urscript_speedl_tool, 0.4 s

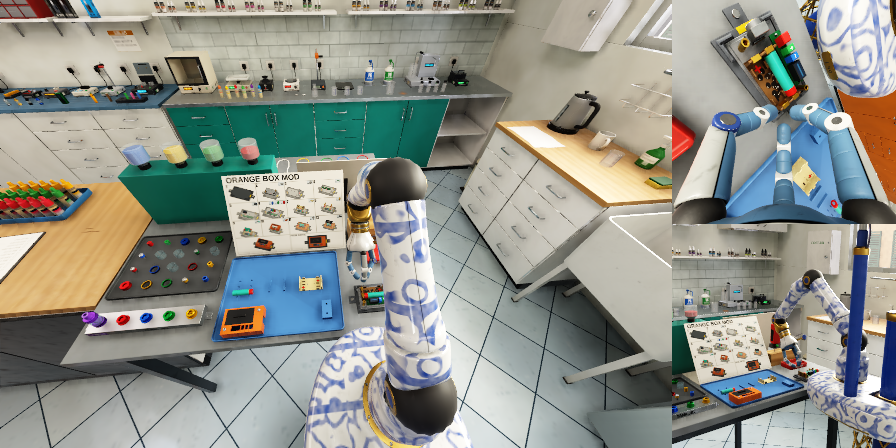R 86 650 375, 7 80 -60, -82 -30 -48, 17, tips 0 -17 146, 14 8 146, -14 8 146. Base. Camera 717, 0 73 68, 100 0 0

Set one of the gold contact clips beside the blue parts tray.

speedl(in_tool([0.015, 0.015, 0.049, -0.04, 0.00, 0.00]), a=5)
rq_move(223)
set_thumb([0.000, 0.000, 0.000])
set_index([0.000, 0.000, 0.000])
set_middle([0.000, 0.000, 0.000])
set_base([0.000, 0.000, 0.000])
